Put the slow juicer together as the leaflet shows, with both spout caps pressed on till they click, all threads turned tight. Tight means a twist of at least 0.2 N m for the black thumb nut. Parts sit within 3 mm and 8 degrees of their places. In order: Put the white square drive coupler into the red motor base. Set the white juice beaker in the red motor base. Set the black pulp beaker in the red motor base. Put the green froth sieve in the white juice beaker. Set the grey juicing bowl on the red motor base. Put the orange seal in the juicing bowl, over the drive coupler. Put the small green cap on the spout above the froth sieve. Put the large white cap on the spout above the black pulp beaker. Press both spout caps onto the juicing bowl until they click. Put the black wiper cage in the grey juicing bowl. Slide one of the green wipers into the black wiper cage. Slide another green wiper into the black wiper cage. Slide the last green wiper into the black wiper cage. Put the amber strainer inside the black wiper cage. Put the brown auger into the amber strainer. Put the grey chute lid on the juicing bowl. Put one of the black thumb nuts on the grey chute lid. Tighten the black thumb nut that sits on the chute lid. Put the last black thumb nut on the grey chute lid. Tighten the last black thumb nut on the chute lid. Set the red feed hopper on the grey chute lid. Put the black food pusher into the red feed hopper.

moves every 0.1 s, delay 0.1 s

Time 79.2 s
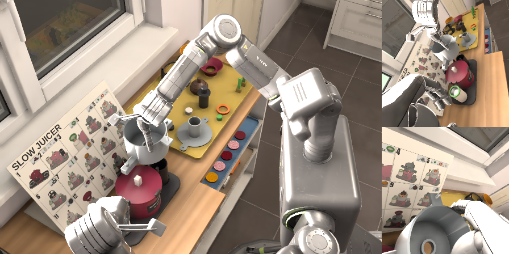C548 R466732452501600500468500595096t516476617i521618617m504617620r487613618l472608600e522671492 L463703356500600500507500400030t515475624i524431625m506431625r490460566l479461560e505709300

R490497451r501490503e484504454
R491504456e486508459
R494509468e489509469
R497508479
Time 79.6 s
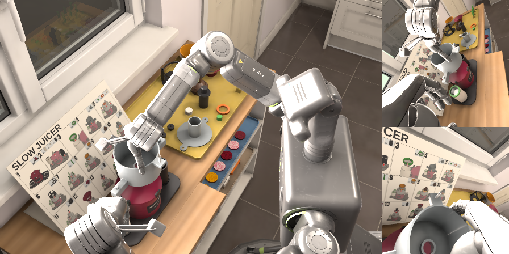C548 R462732432501600500468500595096t517475617i521618617m504617620r487613618l472608600e516672473 L463703356500600500507500400030t515475624i524431625m506431625r490460566l479461560e505709300

R499504491i498479507m501483503r502489503
hold
hold
hold
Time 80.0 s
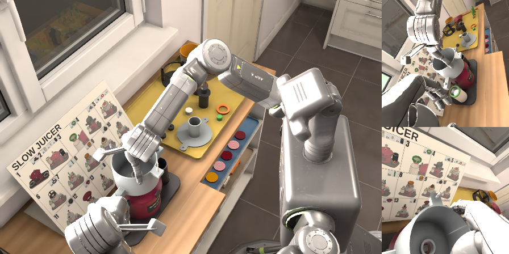C548 R461734428501600500468500595096t517475617i521618617m504617620r487612619l472608600e514674468 L463703356500600500507500400030t515475624i524431625m506431625r490460566l479461560e506708300

hold
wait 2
R502498502
hold
hold
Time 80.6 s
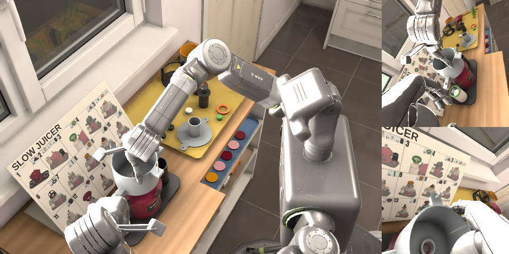C548 R461734428501600500467500595096t517475617i521618617m504617620r487612619l472608600e514674468 L463703356500600501507500400030t515475624i524431625m506431625r490460566l479461560e506708300

R501497501
hold
hold
R503499502499499501500
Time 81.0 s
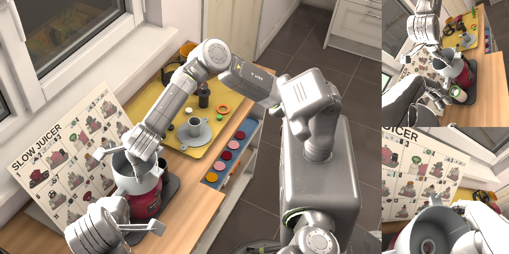C548 R461734428501600500468500595096t517475617i521618617m504617620r487612619l472608600e514674468 L463703356500600500507500400030t515475624i524431625m506431625r490460566l479461560e506708300

R503501503499498502500t493514504i499480507m502484503
R503502503500498502500
R502504501
R502507500
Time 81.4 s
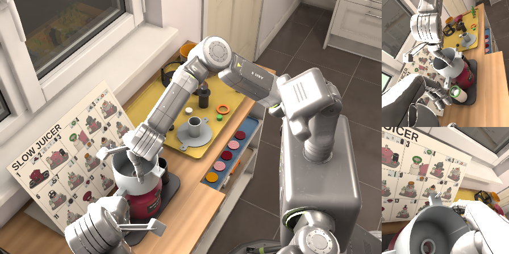C548 R462735429499600500465500594096t517475617i522618617m504617620r488612619l472608600e514674470 L463703356500600500507500400030t515475624i524431625m506431625r490460566l479461560e506708300

R501510501
R501508501
R501505502
hold
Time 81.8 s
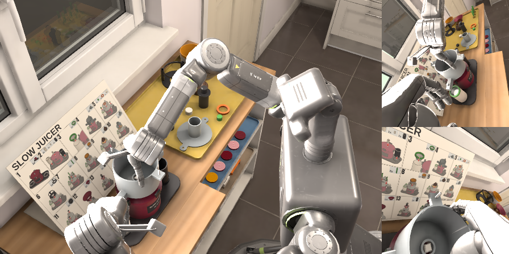C548 R461739429499600500465500594096t517475617i522618617m504617620r488612618l472608600e513675470 L463703356500600501507500400030t515475624i524431625m506431625r490460566l479461560e506709300

hold
hold
R501500500
R501502500
R502503500
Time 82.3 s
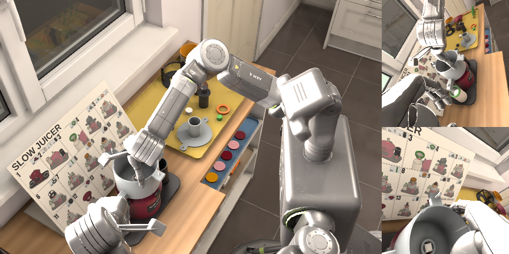C548 R461740429499600500465500594096t517475617i522618617m504617620r488612618l472608600e513676470 L463703356500600500507500400030t515475624i524431625m506431625r490460566l479461560e506708300

R502503501
R502503501
R501503501
R501503500
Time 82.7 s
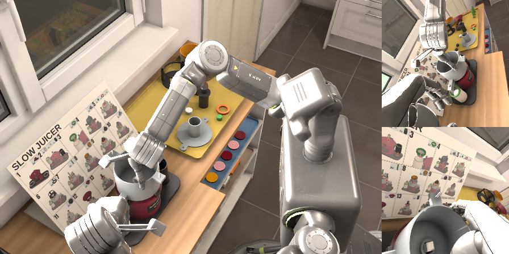C548 R462742429499600500465500594096t517475617i522618617m505617620r488612619l472608600e512677470 L463703356500600500507500400030t515475624i524431625m506431625r490460566l479461560e506708300

R501503500
hold
hold
Rt494514504i498479507r502490503
